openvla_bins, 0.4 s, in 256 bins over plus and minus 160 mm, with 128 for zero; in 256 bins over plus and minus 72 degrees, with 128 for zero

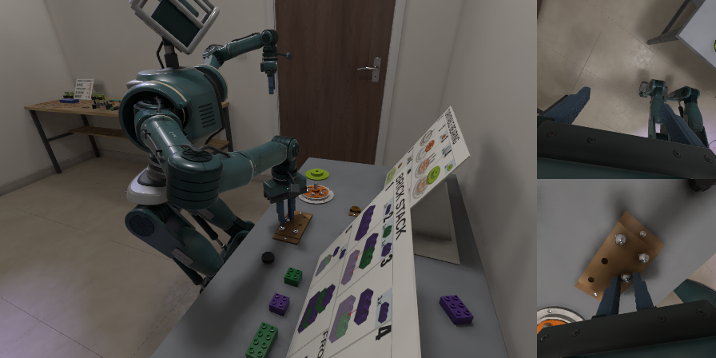R 51 108 797, 6 89 46, -89 25 -37, 21. L 16 -409 1264, 6 89 46, -7 46 -89, 110. Base. Camera 490, -6 -89 -46

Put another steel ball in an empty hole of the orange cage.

128 129 128 128 128 129 0 128 128 128 128 128 128 255 128 128 128
